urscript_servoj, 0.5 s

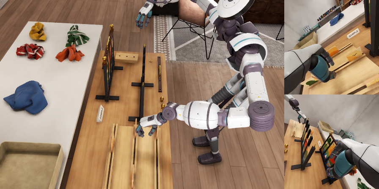R joints 95 87 -55 117 105 -57 -14, 619 -381 436, 12 11 -99, 73 67 17, 41, tips 21 27 153, 30 88 155, 6 88 154. L joints 114 80 -105 110 61 -38 35, 687 452 176, 4 0 -100, -99 15 -4, 24, tips 21 -36 153, 30 -80 155, 6 -80 154. Torso joints 440. Base. Camera 884 1495 1453, -11 -73 -67, -99 11 4
servoj([1.6528, 1.5110, -0.9538, 2.0430, 1.8370, -0.9872, -0.2434]) # right
rq_move(168) # right
set_thumb([0.021, 0.027, 0.153]) # right
set_index([0.030, 0.088, 0.155]) # right
set_middle([0.006, 0.088, 0.154]) # right
servoj([1.9810, 1.3961, -1.8261, 1.9149, 1.0599, -0.6714, 0.6164]) # left
rq_move(204) # left
set_thumb([0.021, -0.036, 0.153]) # left
set_index([0.030, -0.080, 0.155]) # left
set_middle([0.006, -0.080, 0.154]) # left
set_torso([0.440])
set_base([0.000, 0.000, 0.0000])

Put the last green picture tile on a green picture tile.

servoj([1.6541, 1.5105, -0.9528, 2.0431, 1.8369, -0.9891, -0.2424]) # right
rq_move(167) # right
set_middle([0.006, 0.088, 0.155]) # right
servoj([1.9833, 1.3481, -1.8557, 1.5771, 1.4552, -0.5506, 0.1473]) # left
set_base([0.000, 0.000, 0.0004])
